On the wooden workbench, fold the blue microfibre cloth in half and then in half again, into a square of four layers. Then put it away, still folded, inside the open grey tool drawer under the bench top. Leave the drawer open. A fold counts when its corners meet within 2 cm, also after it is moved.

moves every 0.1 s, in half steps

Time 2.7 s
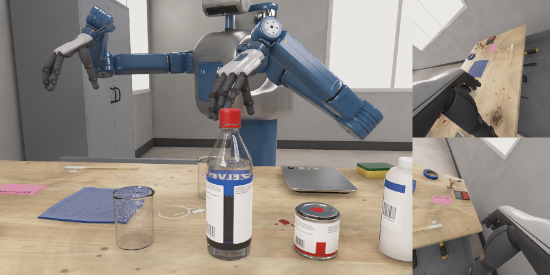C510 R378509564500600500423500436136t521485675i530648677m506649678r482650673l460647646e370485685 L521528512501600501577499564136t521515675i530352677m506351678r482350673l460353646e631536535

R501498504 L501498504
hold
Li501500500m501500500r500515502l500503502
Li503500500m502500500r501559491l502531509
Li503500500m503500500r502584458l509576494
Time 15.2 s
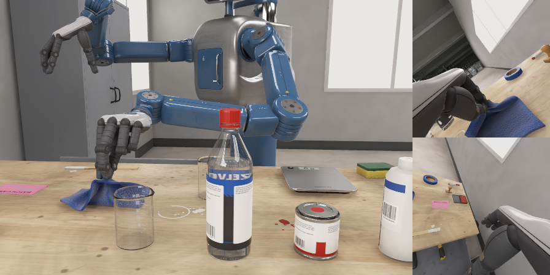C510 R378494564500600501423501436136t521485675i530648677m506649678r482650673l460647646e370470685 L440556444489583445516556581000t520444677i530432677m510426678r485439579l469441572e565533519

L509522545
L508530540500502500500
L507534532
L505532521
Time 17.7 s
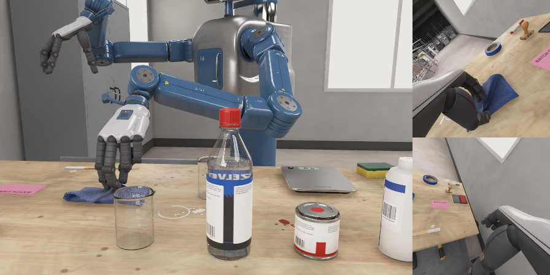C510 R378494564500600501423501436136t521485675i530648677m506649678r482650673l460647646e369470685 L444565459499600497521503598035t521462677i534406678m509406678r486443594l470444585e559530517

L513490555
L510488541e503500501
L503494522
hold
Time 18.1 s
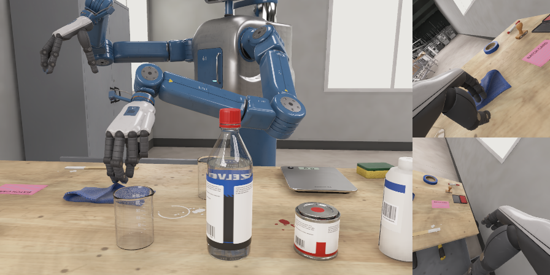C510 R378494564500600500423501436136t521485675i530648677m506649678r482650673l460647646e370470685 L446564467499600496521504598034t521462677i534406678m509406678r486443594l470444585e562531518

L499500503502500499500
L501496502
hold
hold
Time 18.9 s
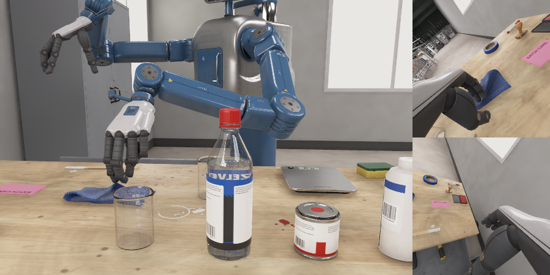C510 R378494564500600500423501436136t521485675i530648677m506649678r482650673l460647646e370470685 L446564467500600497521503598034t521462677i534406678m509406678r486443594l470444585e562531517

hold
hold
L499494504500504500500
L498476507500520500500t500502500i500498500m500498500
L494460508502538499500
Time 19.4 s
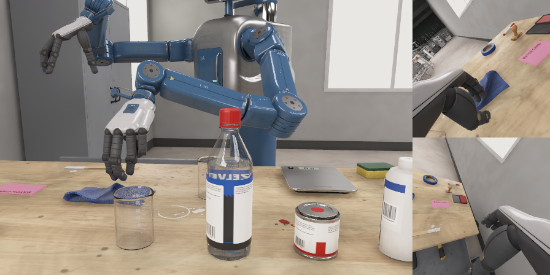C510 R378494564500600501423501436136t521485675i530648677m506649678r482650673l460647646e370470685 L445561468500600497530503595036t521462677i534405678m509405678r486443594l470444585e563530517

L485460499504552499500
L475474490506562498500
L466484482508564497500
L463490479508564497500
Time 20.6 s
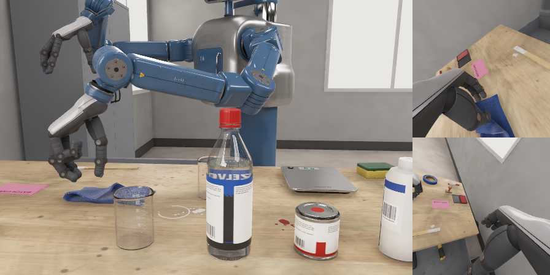C510 R378494564500600501423501436136t521485675i530648677m506649678r482650673l460647646e369470685 L423560455516599500599485493038t521464677i534404678m509404678r486443594l470444585e536509510

L478516493498528501500
hold
hold
L505496502498500501500
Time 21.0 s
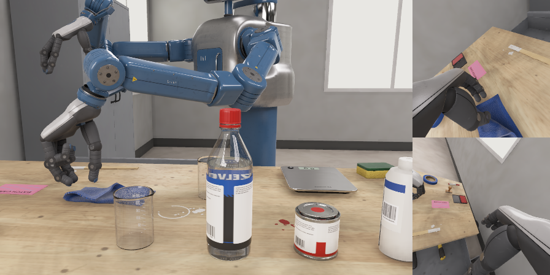C510 R378494564500600500423501436136t521485675i530648677m506649678r482650673l460647646e369470685 L421561454515599498598485484038t521464677i534404678m509404678r486443594l470444585e530507511

hold
L499498503
L501494502501500502500t500497500i500501500m500502500
L518482492501506510500t500496499m500501500
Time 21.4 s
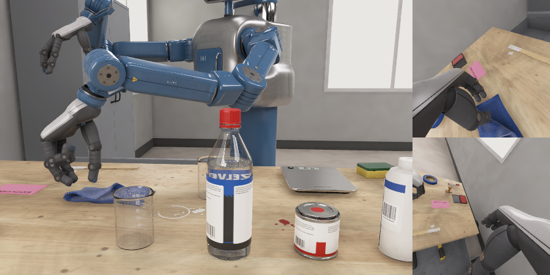C510 R377494564500600501423501436136t521485675i530648677m506649678r482650673l460647646e370470685 L421562454515599498598485484037t521463677i534404678m509404678r486443594l470444585e529507511

L539474478502512518500t501488497i499504499m500505498r500500497l500500498
L559476462506516523500t500499500i500502500m500502500r500500499l500501500
L565492456507520521500t500495499i500502499m500503499r500500499l500500499
L551516463505516515500t501491498i500504499m500504499r500499496l501499497
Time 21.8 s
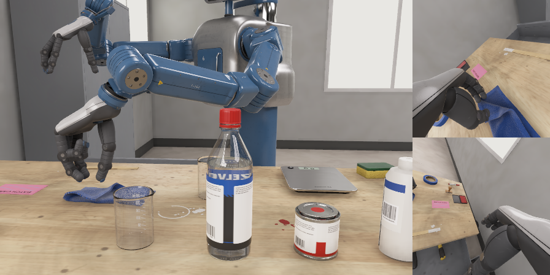C510 R378494564500600500423500436136t521485675i530648677m506649678r482650673l460647646e369470685 L432558446499600500596501471026t522456676i533408677m509408677r486443593l469445584e538508509

L529536479503510508500t500503501i500500501m500499501r500500501l501500501
L511540494
L503530501t499509502l500500502
L501514504m500499500l500500501
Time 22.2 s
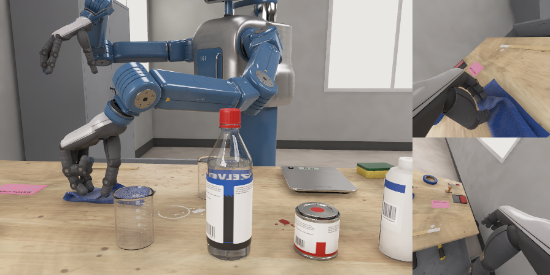C510 R377494564500600501423501436136t521485675i530648677m506649678r482650673l460647646e369470686 L434566444497600502595503468031t521460677i533407678m509407678r486443594l470444584e537510510

hold
hold
hold
Lt500498500i500503500m500502500
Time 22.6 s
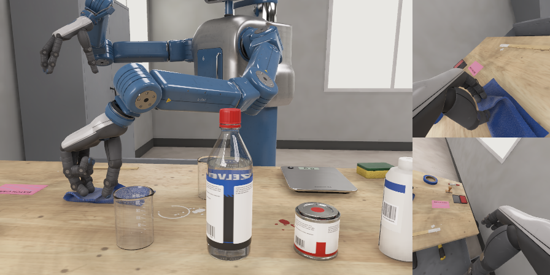C510 R378494564500600500423501436136t521485675i530648677m506649678r482650673l460647646e369470685 L434566444497600501595503468032t521460677i533407678m509407678r486443594l470445585e538510510

Lt500494500i500506500m500505500
Li500507500
Lt500495500i500507499m500505500
L502496506t500496500i500507499m500505500
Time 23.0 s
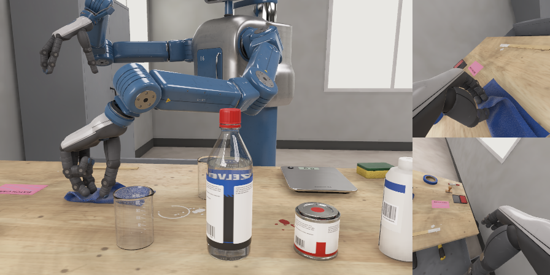C510 R378494564500600501423501436136t521485675i530648677m506649678r482650673l460647646e369470685 L434566444497600501595503468018t521454677i534415678m509413678r486443594l470445585e537510510

Lt500496500i500506500m500505500
Lt500495500i500505500m500505500
Lt500495500i500505500m500505500
Lt500495500i500506500m500505500
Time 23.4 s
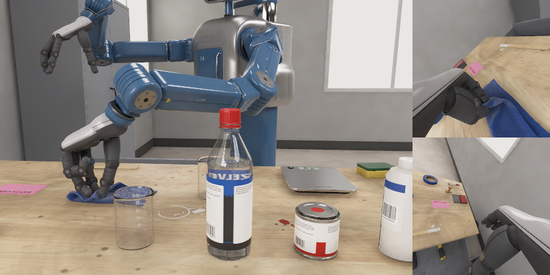C510 R378494564500600500423501436136t521485675i530648677m506649678r482650673l460647646e369470685 L434566444497600501595503468007t522449677i534421678m509419678r486443594l470445585e538510510

Lt500495500i500506500m500505500
Lt500495500i500507500m500505500
Lt500494500i500508499m500506500
Lt500493499m500506499
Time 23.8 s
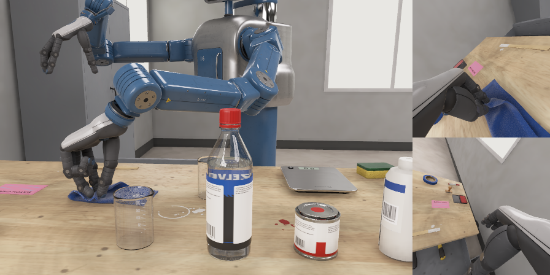C510 R378494564500600501423501436136t521485675i530648677m506649678r482650673l460647646e369470685 L434566444497600501595503468000t521446678i535426679m509424679r486443594l470445585e538510510

Lt500497499m500507499
Lt501488496i497508497m499505497r500500499l500500499
Lt503472490i495515495m498512494r500499496l501499497
Lt505458482i493520491m498518489r500500496l501499496
Lt506455479i493522490m498520488r500500496l501499496
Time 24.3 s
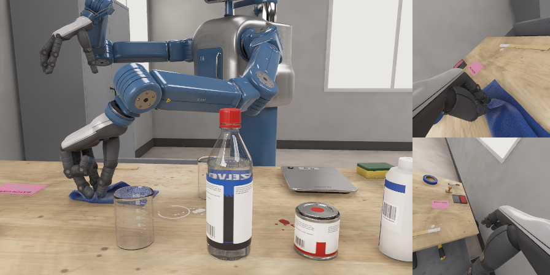C510 R378494564500600500423501436136t521485675i530648677m506649678r482650673l460647646e369470685 L434566444497600501595503468000t521445678i535428679m509426679r486442591l470444582e538510510

Lr500500496l501499496
Li495524490m495519489r500500496
Lr500499496l500499497
Lt506455479r500499496l500499497
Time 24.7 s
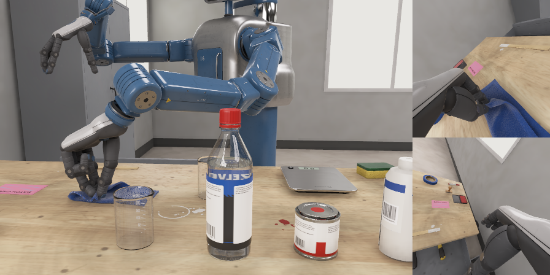C510 R378494564500600500423501436136t521485675i530648677m506649678r482650673l460647646e369470685 L434566444497600501595503468000t521445678i532427679m513426678r486443587l470443578e538510510

Lr500499496l500499497
L499496504r500499496l500499497
L493482509499506496500i493521491l500499497
L483462519496514489500r499499498
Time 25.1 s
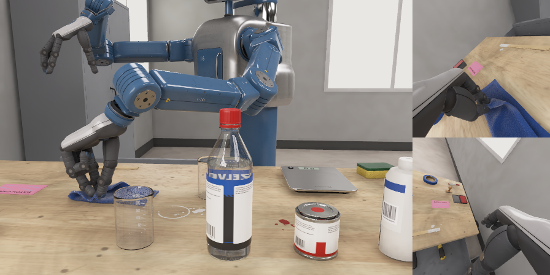C510 R378494564500600501423501436136t521485675i530648677m506649678r482650673l460647646e369470685 L434566444498600501594502467000t522445678i534429678m513426679r486441581l469441574e537509510

L472450529492520484500r499498498
L466456537491524480500
L470474542490528478500r500498499
L475488545488530479500
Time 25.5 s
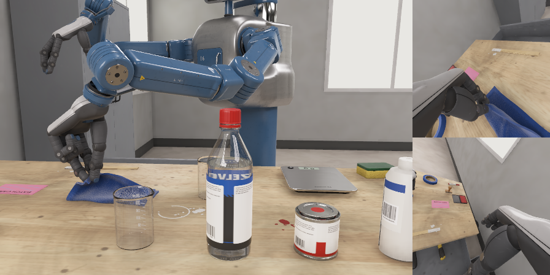C510 R378494564500600501423501436136t521485675i530648677m506649678r482650673l460647646e369470685 L428558450510599494587488452000t522445678i534429678m513426679r486440580l469441573e525501510

L484506544489526481500
L487512541490522484500
L495512527494514489500
hold
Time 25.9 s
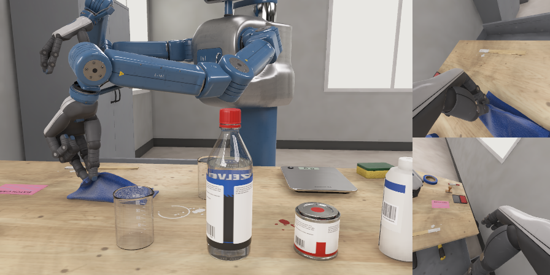C510 R378494564500600501423501436136t521485675i530648677m506649678r482650673l460647646e370470685 L426560457520597485576475440000t522445678i534429678m513426678r486439580l469441573e520501512

L502498506500502500500
hold
hold
hold
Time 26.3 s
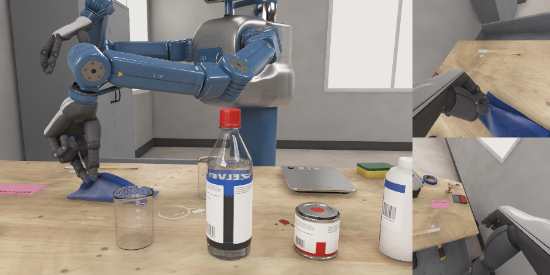C510 R378494564500600500423501436136t521485675i530648677m506649678r482650673l460647646e369470685 L426561457520597485576475440000t522445678i534429678m513426678r486439580l469441573e520501513

L511480507500504500500e495486498
L519468512499508498500e504484492
L520468521494512494500
L513484531492516490500
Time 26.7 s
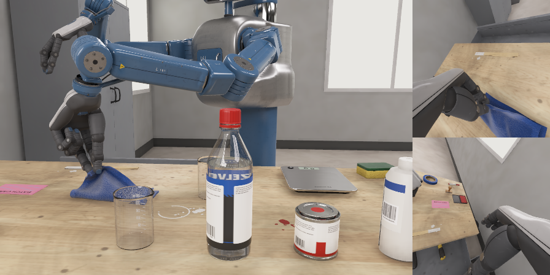C510 R378494564500600501423501436136t521485675i530648677m506649678r482650673l460647646e369470685 L429556459521596480571471436000t522445678i534429678m513426678r486439580l469441573e524500511

L503502533492516490500
L496516525493512492500
L496514514
hold
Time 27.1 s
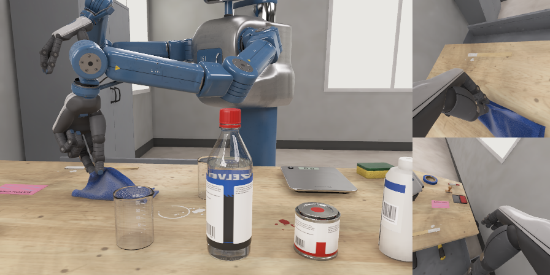C510 R377494564500600501423501436136t521485675i530648677m506649678r482650673l460647646e370470685 L428558463524594475565465432000t522445678i534429678m513426678r486439580l469441573e523502511

hold
L502496506
hold
L501498504
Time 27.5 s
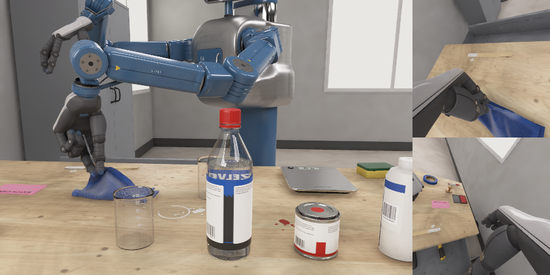C510 R378494564500600500423501436136t521485675i530648677m506649678r482650673l460647646e369470685 L429558463524594475565466432000t522445678i534429678m513426678r486439580l469441573e524502511

hold
L504492499
L511478483503500503500
L520468466506500506500
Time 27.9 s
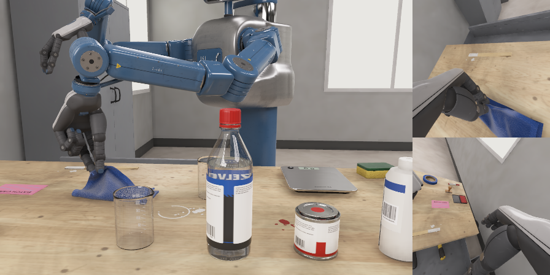C510 R377494564500600500423501436136t521485675i530648677m506649678r482650673l460647646e370470685 L430556460523595477565468432000t522445678i534429678m513426678r486439580l469441573e524501511

L523468452510500509500
L522476448512500511500
L519484451510500511500
L513492466507500508500
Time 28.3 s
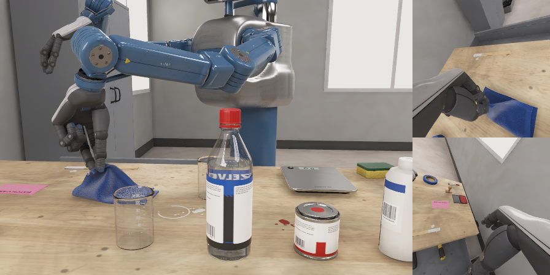C510 R378494564500600500423501436136t521485675i530648677m506649678r482650673l460647646e370470685 L433553449515598485567479429000t522445678i534429678m513426678r486439580l469441573e520494510

L507496485
L502494499
hold
hold
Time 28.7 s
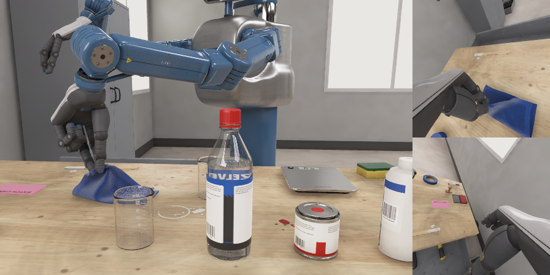C510 R378494564500600500423501436136t521485675i530648677m506649678r482650673l460647646e369470685 L434552448515598486567480429000t522445678i534429678m513426678r486439580l469441573e519491510

hold
L502498506
L503498508
L503498508
L503498508
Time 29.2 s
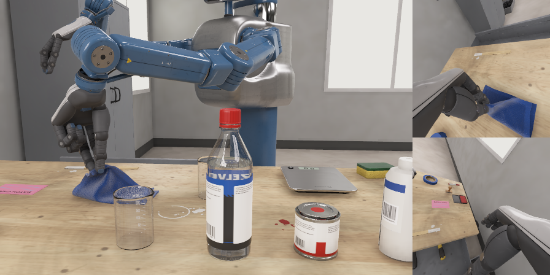C510 R378494564500600501423501436136t521485675i530648677m506649678r482650673l460647646e370470685 L434553448515598485567479429000t522445678i534429678m513426678r486439580l469441573e519492510

L502498506501500502500
hold
hold
L494506508497500497500
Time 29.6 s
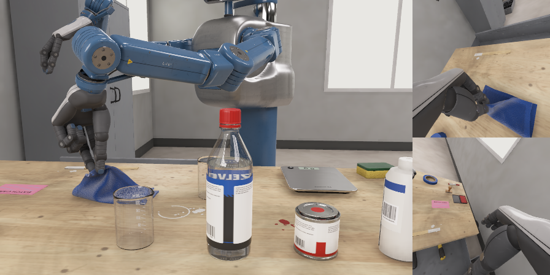C510 R378494564500600500423501436136t521485675i530648677m506649678r482650673l460647646e369470685 L434553448514598486568480429000t522445678i534429678m513426678r486439580l469441573e519492510

L487518511494500494500
L481524517493502492500
L480520522493504492500
L483516523492506494500
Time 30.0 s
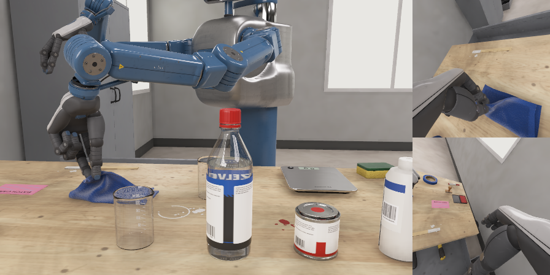C510 R377494564500600501423501436136t521485675i530648677m506649678r482650673l460647646e370470685 L430558450519596482566474429000t522445678i534429678m513426678r486439580l469441573e515493512

L487514524492506496500
L493506517
hold
hold
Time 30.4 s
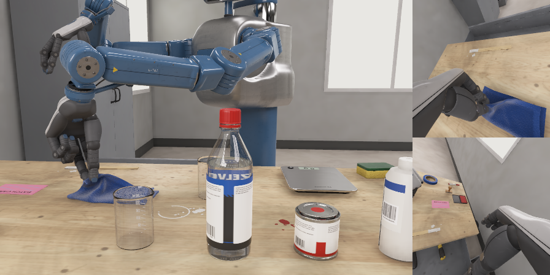C510 R378494564500600500423501436136t521485675i530648677m506649678r482650673l460647646e369470685 L428560452520595478563470428000t522445678i534429678m513426678r486439580l469441573e514495513

hold
hold
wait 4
L499498522497506499500
L496500537497514497500
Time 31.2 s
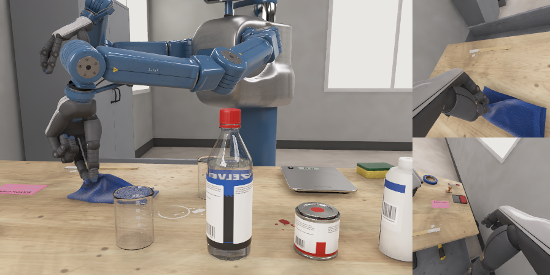C510 R378494564500600500423501436136t521485675i530648677m506649678r482650673l460647646e369470685 L428560453520595477562470428000t522445678i534429678m513426678r486439580l469441573e515496513

L492508545494520496500
L494512542496522495500
L495520535497520497500
L497524527499518498500
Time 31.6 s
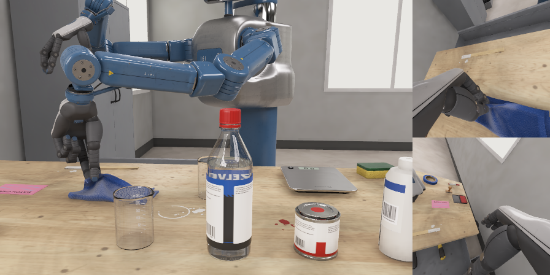C510 R378494564500600500423501436136t521485675i530648677m506649678r482650673l460647646e370470685 L426563461518594471550466421000t522445678i534429678m513426678r486439580l469441573e517500514

L501516515
hold
L501496504500500500500
hold
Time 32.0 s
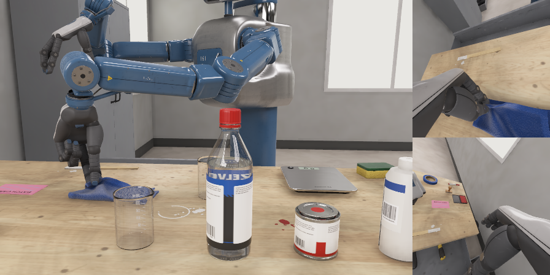C510 R378494564500600500423501436136t521485675i530648677m506649678r482650673l460647646e369470685 L426565462518594470546466418000t522445678i534429678m513426678r486439580l469441573e517501514

hold
hold
Lt504460482i494518492m495516490r499500501
Lt502482492i498501498m496502495r500503504l501502505
Lt500508498i500483500m498485499r500501507l501503510
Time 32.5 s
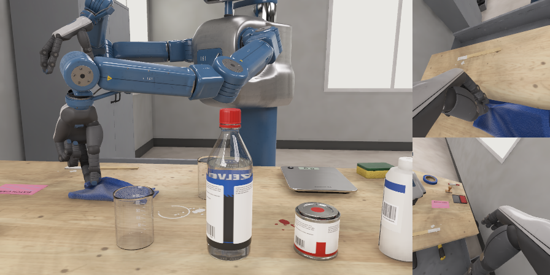C510 R378494564500600500423501436136t521485675i530648677m506649678r482650673l460647646e370470685 L426565462518594470546465418000t521445677i533428679m511425678r486439580l469441573e516501514

Lt501519499i500478499m499480500r500502508l501502507
Lt501523501i500478500m499479502l500501503
Lt500514501i500488500m499490501r500500503l500500503
Lt500504501i500497500m499498500r500500503
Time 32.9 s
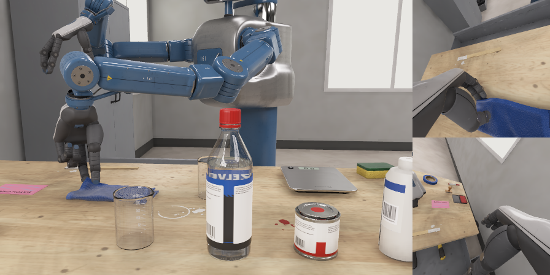C510 R378494564500600500423501436136t521485675i530648677m506649678r482650673l460647646e370470685 L426565462518594470546465418038t522463676i533404678m509403678r486442589l469444581e516501514

Lr500500503
L502496506506500504500t500499500m500501500r500500503l501501502
L502496512518500510500r500501502
L502496518527500516500r500501502
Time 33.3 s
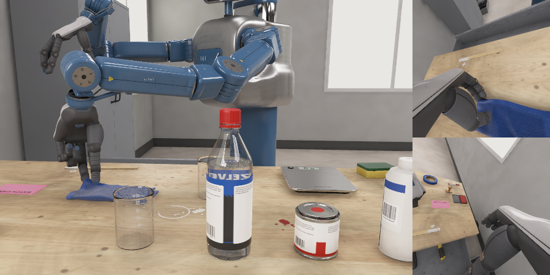C510 R378494564500600500423501436136t521485675i530648677m506649678r482650673l460647646e370470685 L426565463516595473547469417039t522464677i533403678m509403678r486442592l469444584e516501514

L499496528529500517500
L497496535526500514500
L494496544518500510500e496508506
L494494549511500507500e505514502
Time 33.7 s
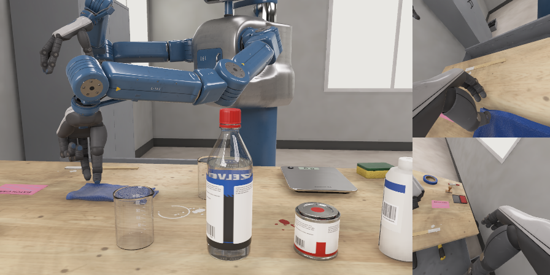C510 R378494564500600500423501436136t521485675i530648677m506649678r482650673l460647646e370470685 L424565470504600494549492413038t522464677i533403678m509404678r486443594l470445585e518504515

L495490546
L495490535
L498492518
hold
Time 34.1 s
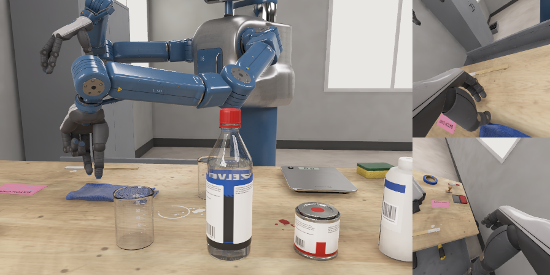C510 R378494564500600500423501436136t521485675i530648677m506649678r482650673l460647646e370470685 L423564477503600495549494413038t522464677i533403678m509404678r486443594l470445585e522508514

hold
hold
L504472499500490500500
L507450489500478500500
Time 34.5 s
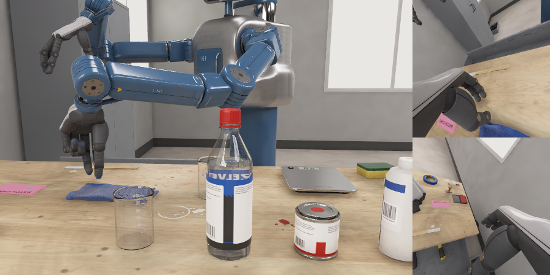C510 R378494564500600501423501436136t521485675i530648677m506649678r482650673l460647646e370470685 L423563477503600496550495413038t522464677i533403678m509404678r486443594l470445585e522508514

L506448475497460499500
L505466465496448495500
L501484455494440494500
L498492452494438496500
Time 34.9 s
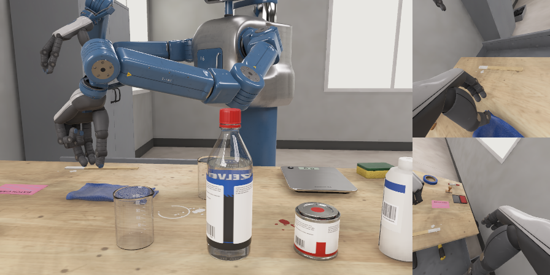C510 R378494564500600500423501436136t521485675i530648677m506649678r482650673l460647646e369470685 L424555469508600495577490437038t522464677i533404678m509404678r486443594l470445585e528507511

L498500452494438496500
L498504452494442496500
L500518458494450496500
L502528463497460497500
